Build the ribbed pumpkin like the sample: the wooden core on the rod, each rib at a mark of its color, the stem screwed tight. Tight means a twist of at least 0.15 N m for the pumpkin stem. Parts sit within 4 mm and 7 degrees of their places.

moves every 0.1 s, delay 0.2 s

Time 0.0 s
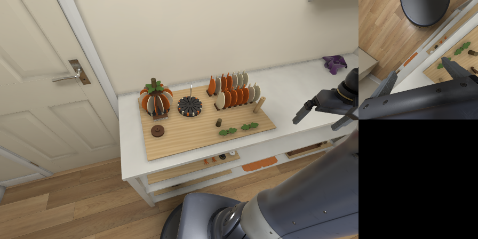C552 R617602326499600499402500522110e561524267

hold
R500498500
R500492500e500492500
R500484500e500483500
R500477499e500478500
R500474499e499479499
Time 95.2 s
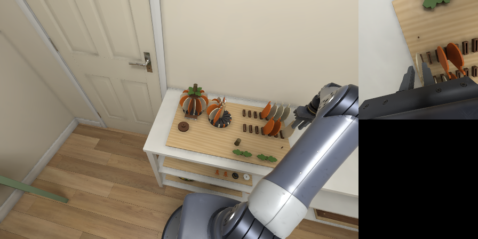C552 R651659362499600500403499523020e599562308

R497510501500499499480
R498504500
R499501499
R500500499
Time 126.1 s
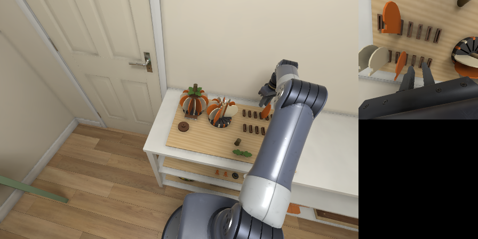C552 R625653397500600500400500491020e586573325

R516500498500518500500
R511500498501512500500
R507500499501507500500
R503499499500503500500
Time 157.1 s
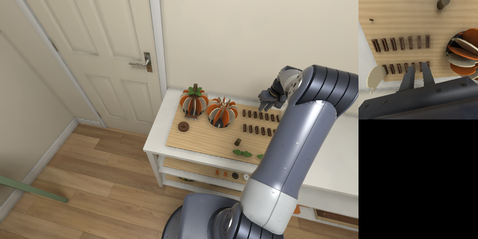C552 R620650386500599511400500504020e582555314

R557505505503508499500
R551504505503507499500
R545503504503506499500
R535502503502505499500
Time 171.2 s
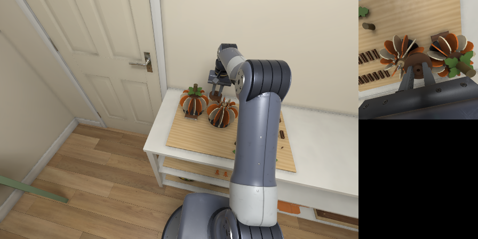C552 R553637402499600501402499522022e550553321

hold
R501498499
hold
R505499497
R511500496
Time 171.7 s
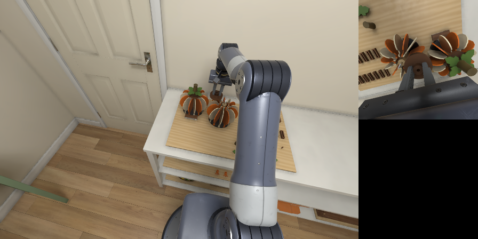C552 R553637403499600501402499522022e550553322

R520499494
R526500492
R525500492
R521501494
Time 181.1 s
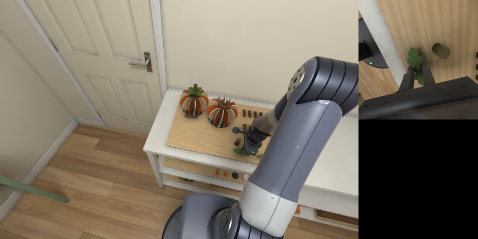C552 R587677340500600500521500598021e571541304

R488465536500481500500
R485470546500476500500
R484472551500473500500
R483473551500472500500
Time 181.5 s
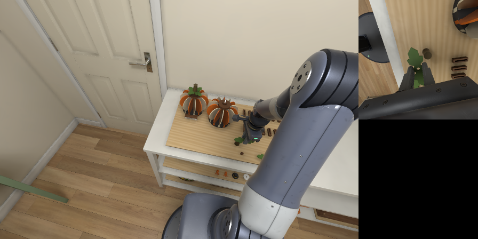C552 R582659355500600500494500600021e564537302

R484474548500474500500
R486477543501477500500
R488480537501480500500
R490482531500482500500
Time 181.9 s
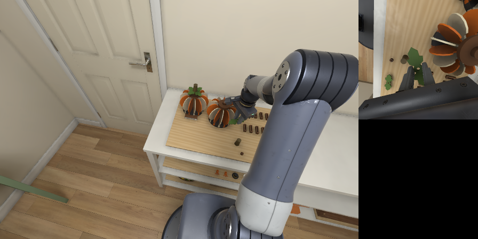C552 R576649373500600500460501592021e560541308

R492486525500486500500
R494489519501490501500
R496492512501493501500
R498495507500496500500
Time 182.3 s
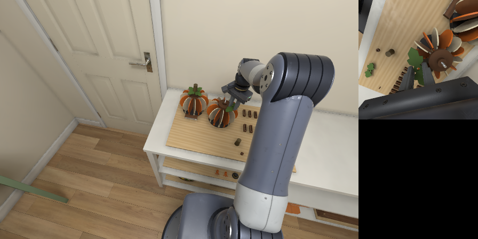C552 R571642386500600500439500579021e558545313

R499498503500498500500
R500499500
hold
hold
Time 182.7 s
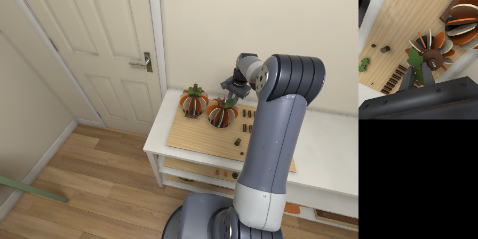C552 R570641390500600500434500575021e558546314

hold
hold
R498499505
R495500512
R492501518
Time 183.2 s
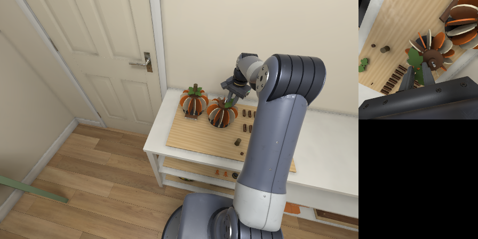C552 R570641391500600500434499576021e558547315

R491501521
R494503515
R497505508
R499503502
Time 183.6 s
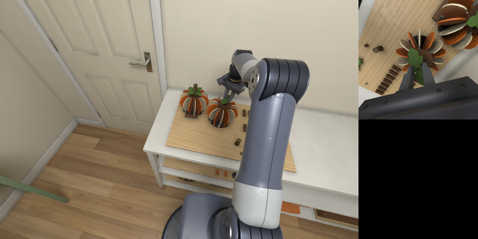C552 R567642398500600500434500575021e557552320

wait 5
R501499498
hold
hold
hold
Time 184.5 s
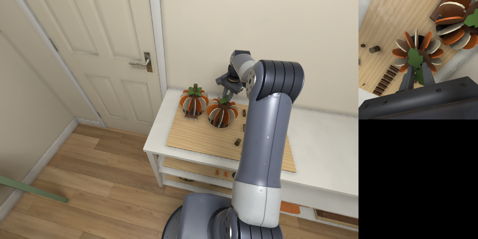C552 R567643399500600500434500575021e557553321

R500500499
R500502499
R500503499
R500504498
R500505498
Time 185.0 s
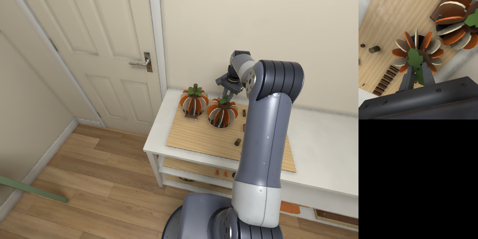C552 R567644399500600500434500576021e557553321

R500505499
R500504499
R500504499
R500504499
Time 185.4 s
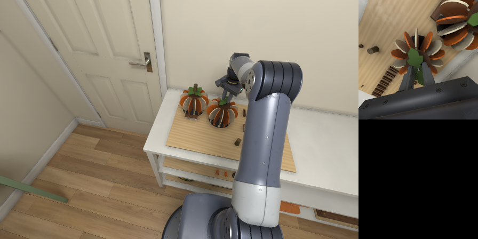C552 R566646399500600500434500576021e557554322

R500504499
R500504499
R500504498
R501503498
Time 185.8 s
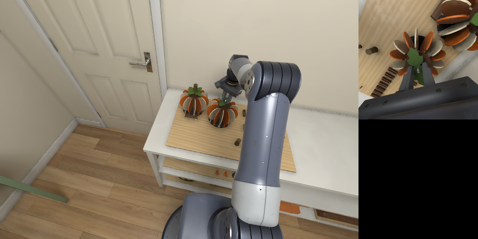C552 R566648399500600500434500576021e557555323

hold
R500499499
hold
hold
hold
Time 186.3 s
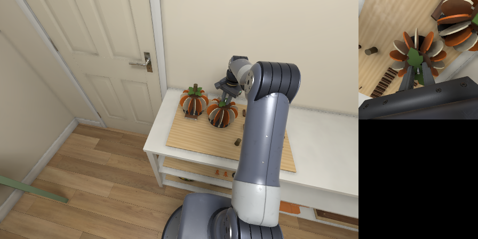C552 R566649399500600500434500575021e557555323

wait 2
R501499499500500500511
R501498499
hold
R500497499
R500492499
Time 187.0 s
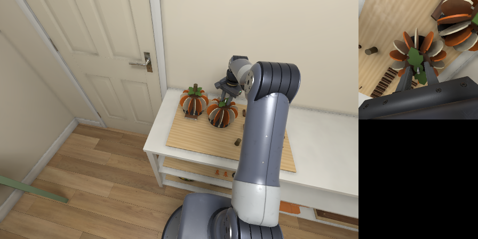C552 R567648399500600500434500575032e557555323

R500485498
R502477496500501500500
R505473493500502500500
R511483486500505500500
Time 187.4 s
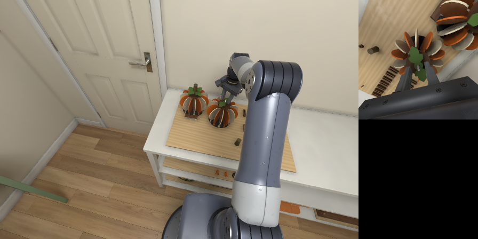C552 R567641398500600500435500576032e557553321

R517499477500509500500
R525513467500513500500
R531521460500516500500
R533526455500518500500
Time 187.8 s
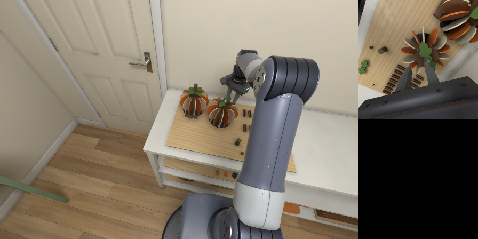C552 R575643387500600500448500585032e559547314

R534527454500518500500
R535527453500518500500
R535527454500518500500
R534528454500518500500
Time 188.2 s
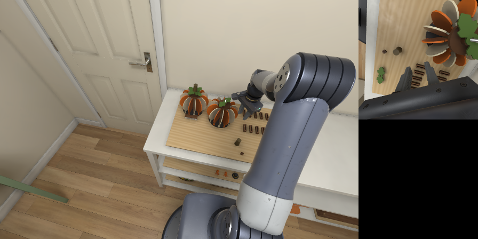C552 R588653370500600500469499595032e567542307

R534528453499518499500
R533527455499518499500
R532526457500517500500
R528523462500515500500
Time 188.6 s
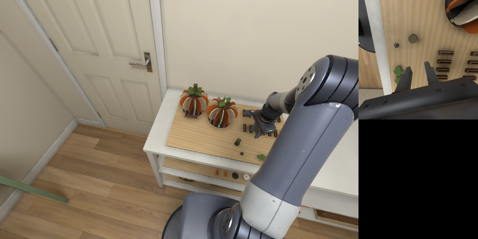C552 R603665351500600500496500600032e576543303

R524519467500513499500
R519516473500511499500
R515512479500508500500
R510508486499505500500
